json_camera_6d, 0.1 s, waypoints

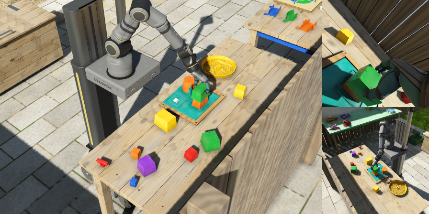R 205 -92 1865, -1 73 69, 79 43 -44, 48, tips 12 8 104, 18 69 105, 3 69 105. Base. Camera 1335, -2 -72 -69
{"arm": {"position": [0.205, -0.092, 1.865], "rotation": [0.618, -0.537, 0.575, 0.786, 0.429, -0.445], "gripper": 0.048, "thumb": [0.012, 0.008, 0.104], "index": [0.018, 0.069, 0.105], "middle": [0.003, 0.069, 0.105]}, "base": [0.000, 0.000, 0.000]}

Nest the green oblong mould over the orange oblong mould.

{"arm": {"position": [0.206, -0.062, 1.893], "rotation": [0.629, -0.540, 0.560, 0.778, 0.426, -0.462], "gripper": 0.034, "thumb": [0.013, 0.022, 0.103], "index": [0.017, 0.062, 0.105], "middle": [0.003, 0.064, 0.104]}, "base": [0.000, -0.001, 0.000]}
